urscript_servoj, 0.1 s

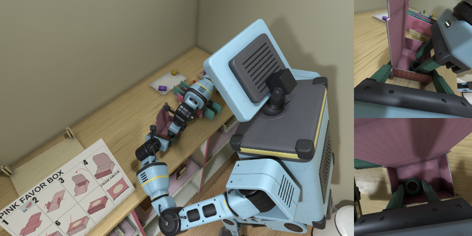R joints 107 13 -92 97 -120 84 83, 523 7 854, 34 2 -94, 5 -100 0, 47. L joints 71 32 -49 91 -82 60 -54, 537 43 864, 4 -87 -50, -100 -5 1, 92. Torso joints 397. Base. Camera 144 627 1867, 31 -55 -78, -88 -47 -1
servoj([1.8746, 0.2303, -1.6005, 1.6940, -2.0989, 1.4739, 1.4488]) # right
rq_move(145) # right
servoj([1.2467, 0.5546, -0.8516, 1.5913, -1.4323, 1.0449, -0.9480]) # left
rq_move(41) # left
set_torso([0.397])
set_base([0.000, 0.000, 0.0000])

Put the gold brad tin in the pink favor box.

servoj([1.9226, 0.3212, -1.5564, 1.7585, -2.0400, 1.5058, 1.4016]) # right
servoj([1.2476, 0.5528, -0.8531, 1.5884, -1.4334, 1.0461, -0.9462]) # left
rq_move(64) # left
set_base([0.000, 0.000, -0.0002])
